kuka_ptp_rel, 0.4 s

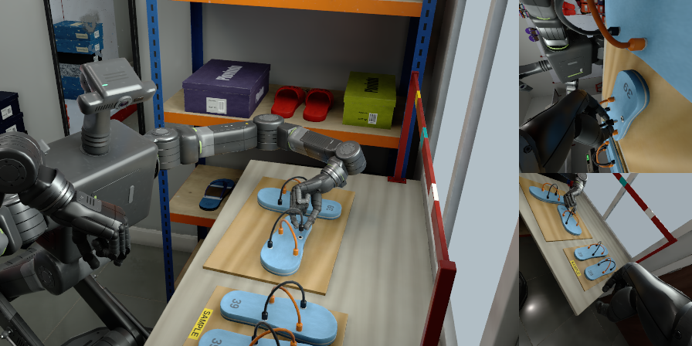R joints 123 66 -59 104 114 -97 1, 427 -278 255, 0 0 -100, 67 74 0, 10, tips 15 29 124, 15 65 125, 6 44 74, -10 41 66, -22 39 59. L joints 104 62 -86 78 149 -97 -154, 503 270 66, 30 -72 -62, 93 38 1, 2, tips 15 -35 123, 16 -60 124, 7 -44 66, -10 -42 59, -21 -41 54. Torso joints 136. Base. Camera 993 -713 766, -48 75 -45, 84 55 3

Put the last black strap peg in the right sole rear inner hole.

R: GRIP(10.7)
L: PTP_REL {A1 -0.27, A2 0.06, A3 0.01, A4 0.13, A5 -0.09, A6 0.17, A7 -0.18}
L: GRIP(0.0)
